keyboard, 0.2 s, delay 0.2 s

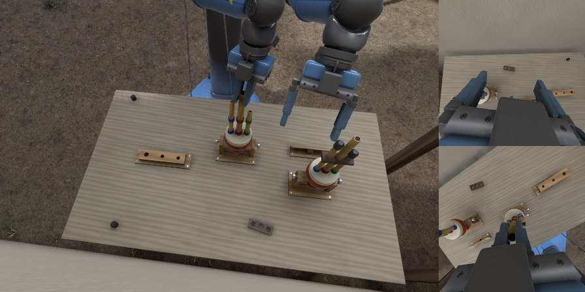R 49 536 395, -15 94 -30, -89 0 47, 17. L 178 456 264, -22 77 -60, -94 0 34, 94. Base. Camera 881, -1 90 44, 100 2 0

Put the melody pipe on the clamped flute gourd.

R> f5 s1 x17
